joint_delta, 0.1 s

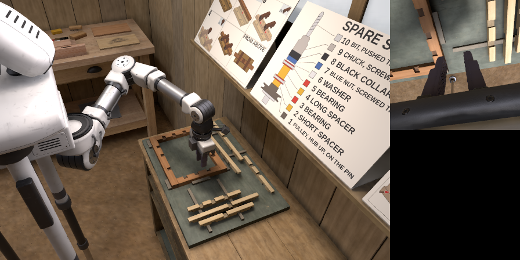R joints -52 108 86 122 73 84 111, 637 -75 970, 0 1 -100, -1 -100 -1, 27. Torso joints 630. Base. Camera 271 -795 1770, 33 70 -63, 90 -43 0

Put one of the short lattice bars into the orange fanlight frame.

R583475560472551467463500 B500500500
